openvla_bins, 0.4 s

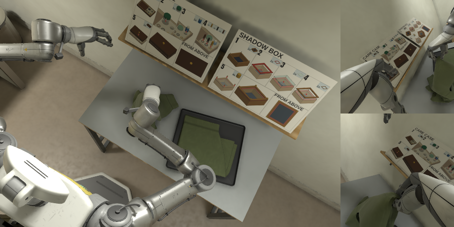R -92 -70 1305, -5 17 98, 18 -97 18, 0, tips 18 47 132, 24 60 137, 6 58 135, -11 52 131. L -305 -265 1201, 14 25 96, -91 42 2, 104, tips 9 10 133, 25 -112 135, 7 -113 135, -11 -113 131. Base. Camera 2322, 8 -34 -94

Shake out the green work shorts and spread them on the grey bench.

125 111 76 148 116 103 0 128 128 128 128 128 128 128 128 128 128 127 128 105 132 140 129 155 148 255 128 128 128 128 128 128 128 128 128 128 128 128 128 128 128
